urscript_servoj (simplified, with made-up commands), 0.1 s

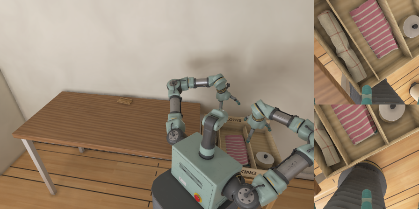R joints 122 17 -92 109 -112 94 -9, 471 21 1089, 41 16 -90, -22 -94 -27, 142, tips 0 -82 147, 71 41 147, -71 41 147. L joints 126 53 -105 102 -108 94 -26, 546 282 1089, 41 -11 -90, 62 -70 37, 142, tips 0 82 147, 71 -41 147, -71 -41 146. Torso joints 285. Base. Camera -508 -388 1880, 47 68 -55, 81 -58 -2
right: servoj([2.1309, 0.3015, -1.6059, 1.8948, -1.9481, 1.6434, -0.1614])
right: rq_move(0)
right: set_thumb([0.000, -0.082, 0.147])
right: set_index([0.071, 0.041, 0.147])
right: set_middle([-0.071, 0.041, 0.147])
left: servoj([2.1981, 0.9233, -1.8284, 1.7749, -1.8881, 1.6358, -0.4482])
left: rq_move(0)
left: set_thumb([0.000, 0.082, 0.147])
left: set_index([0.071, -0.041, 0.147])
left: set_middle([-0.071, -0.041, 0.146])
set_torso([0.285])
set_base([0.000, 0.000, 0.0000])

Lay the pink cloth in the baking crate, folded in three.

right: servoj([2.1587, 0.3393, -1.5948, 1.8865, -1.9113, 1.6627, -0.2137])
right: rq_move(1)
right: set_thumb([0.000, -0.082, 0.146])
right: set_index([0.070, 0.041, 0.146])
left: servoj([2.2476, 0.9325, -1.8271, 1.7960, -1.8859, 1.6863, -0.4520])
set_base([0.000, 0.000, -0.0001])
